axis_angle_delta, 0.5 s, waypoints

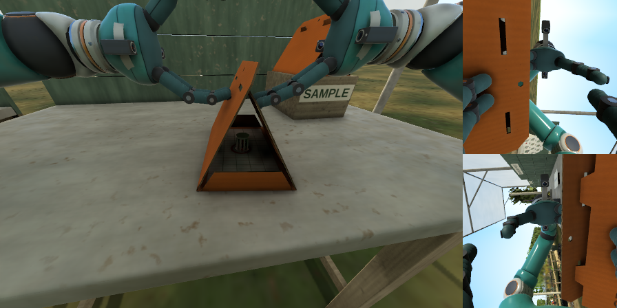R 449 -49 990, -1 100 0, 0 0 -100, 126, tips 0 -75 145, 12 78 145, -12 81 143. L 447 15 978, 2 -100 -1, -1 -1 100, 99, tips 0 59 145, 12 -57 147, -12 -56 147. Base. Head 0 32. Camera 190 0 967, 85 0 -52, 0 -100 0

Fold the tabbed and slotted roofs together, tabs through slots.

right position: 0.1 0.9 0.5; rotation: 0.98 0.19 0.10 0.8; thumb: 0.0 0.0 0.0; index: 0.0 -0.5 0.2; middle: 0.0 -1.3 0.6
left position: 0.0 0.1 -0.5; rotation: -0.96 0.11 -0.27 0.5; gripper: 10.0; thumb: 0.0 0.0 0.0; index: 0.0 0.0 0.0; middle: 0.0 -0.4 -0.1
base: 0.0 0.0 0.0
